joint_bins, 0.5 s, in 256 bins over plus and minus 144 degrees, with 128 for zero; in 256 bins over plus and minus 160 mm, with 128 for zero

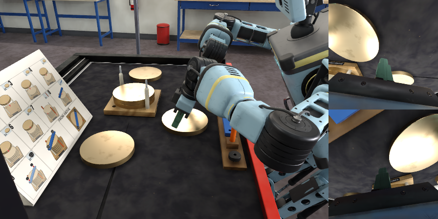R joints 132 2 -94 95 82 -90 99, 485 67 57, 38 -5 -92, 10 100 -2, 0. L joints 127 62 -88 120 82 -83 54, 508 278 62, 36 -4 -93, 9 100 -1, 0. Torso joints 387. Base. Camera 393 983 528, 18 -85 -50, -98 -21 -1

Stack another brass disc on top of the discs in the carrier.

128 128 127 129 128 129 129 0 127 129 128 129 127 129 128 0 129 128 128 128
